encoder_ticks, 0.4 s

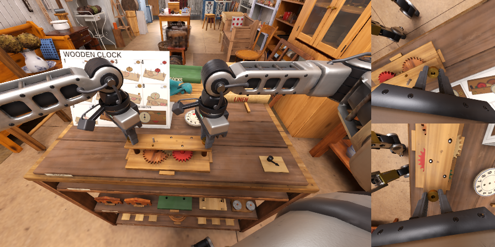R joints 82 57 -85 127 -95 91 166, 345 -198 114, 0 0 -100, 99 -10 0, 25. L joints 86 16 -88 89 -94 90 8, 446 17 115, 0 0 -100, 91 42 0, 25. Torso joints 429. Base. Head -23 45. Camera 115 -31 465, 65 -27 -71, -39 -92 0
2981,2699,1077,3494,970,3082,3934,25,3025,2233,1045,3059,979,3076,2134,25,429,0,0,2048,1789,2559

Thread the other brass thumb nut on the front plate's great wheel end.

2981,2699,1077,3494,970,3082,3933,16,3032,2233,1036,3057,987,3070,1578,0,429,0,0,2048,1791,2560
